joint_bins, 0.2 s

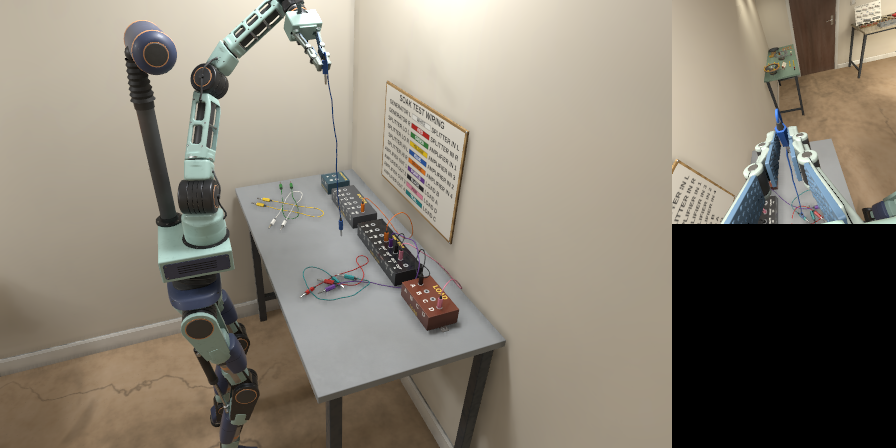R joints -74 38 -107 54 -11 100 52, 421 -33 756, 13 -85 -50, -99 -15 0, 14. Torso joints 441. Base. Camera 41 -1360 1098, 25 80 -54, 95 -30 0

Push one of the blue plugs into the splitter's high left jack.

128 128 128 128 128 128 128 0 128 128 128 128
